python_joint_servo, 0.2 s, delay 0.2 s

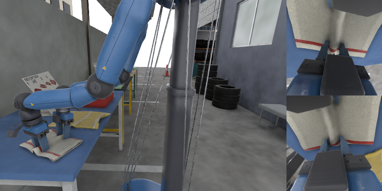R joints -29 14 70 5 -77 -36, 472 24 820, 6 13 -99, 90 -43 -1, 38. L joints -8 18 64 8 -85 -108, 518 124 820, -6 -12 -99, -90 43 0, 38. Torso joints 790. Base. Camera 91 740 1232, -4 -97 -26, -100 3 3
right.servo_j([-0.506, 0.244, 1.220, 0.089, -1.353, -0.635])
right.gripper.move(0.038)
left.servo_j([-0.139, 0.316, 1.117, 0.133, -1.478, -1.892])
left.gripper.move(0.038)
torso.move(0.790)
base.move(0.000, 0.000, 0.000)

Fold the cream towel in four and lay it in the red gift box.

right.servo_j([-0.507, 0.245, 1.212, 0.087, -1.344, -0.635])
right.gripper.move(0.032)
left.servo_j([-0.134, 0.319, 1.104, 0.140, -1.473, -1.898])
left.gripper.move(0.033)
